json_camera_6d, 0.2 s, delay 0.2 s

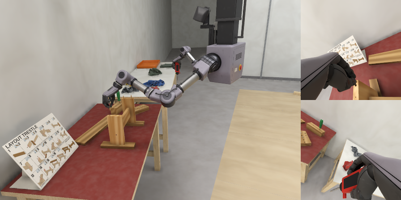R 279 -335 2239, 6 94 34, -91 -9 40, 31, tips -7 19 121, 22 61 123, 5 70 125, -13 77 122, -32 65 110. L -273 38 1399, 2 96 28, 96 -9 25, 0, tips 15 -39 124, 21 -51 125, 5 -54 125, -12 -42 56, -28 -40 50. Base. Camera 801, -6 -94 -34
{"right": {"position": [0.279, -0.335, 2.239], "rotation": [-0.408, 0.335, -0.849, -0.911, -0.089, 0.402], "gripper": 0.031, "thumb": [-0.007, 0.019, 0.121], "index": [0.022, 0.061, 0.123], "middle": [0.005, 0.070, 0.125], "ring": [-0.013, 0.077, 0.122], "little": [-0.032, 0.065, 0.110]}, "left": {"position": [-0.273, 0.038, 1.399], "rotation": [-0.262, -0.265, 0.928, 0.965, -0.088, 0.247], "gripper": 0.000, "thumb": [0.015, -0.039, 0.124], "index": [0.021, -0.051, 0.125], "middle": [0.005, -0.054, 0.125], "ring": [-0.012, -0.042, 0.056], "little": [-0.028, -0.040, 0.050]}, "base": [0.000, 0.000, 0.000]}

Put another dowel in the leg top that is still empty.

{"right": {"position": [0.279, -0.336, 2.239], "rotation": [-0.407, 0.340, -0.848, -0.911, -0.089, 0.402], "gripper": 0.016, "thumb": [0.011, 0.067, 0.105], "index": [0.020, 0.039, 0.112], "middle": [0.005, 0.053, 0.118], "ring": [-0.010, 0.069, 0.121], "little": [-0.025, 0.066, 0.109]}, "left": {"position": [-0.276, 0.048, 1.373], "rotation": [-0.347, -0.247, 0.904, 0.937, -0.113, 0.329], "gripper": 0.000, "thumb": [0.014, -0.045, 0.122], "index": [0.021, -0.048, 0.124], "middle": [0.005, -0.049, 0.122], "ring": [-0.012, -0.043, 0.056], "little": [-0.028, -0.040, 0.050]}, "base": [0.000, 0.000, 0.000]}
